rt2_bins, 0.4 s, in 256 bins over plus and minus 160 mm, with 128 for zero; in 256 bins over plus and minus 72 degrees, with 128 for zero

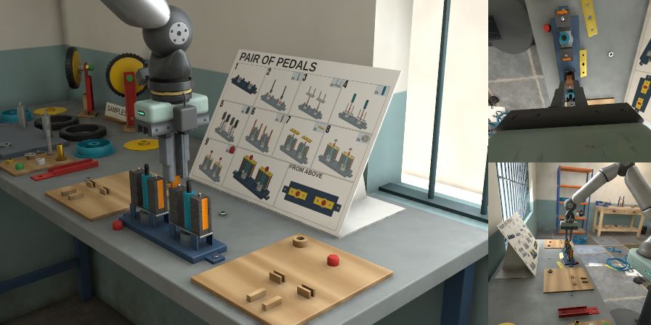R 487 -235 882, 0 0 -100, 100 0 0, 15. Camera -54 -1015 1196, 63 71 -30, 75 -67 -1

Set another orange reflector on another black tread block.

0 128 128 120 128 128 128 255
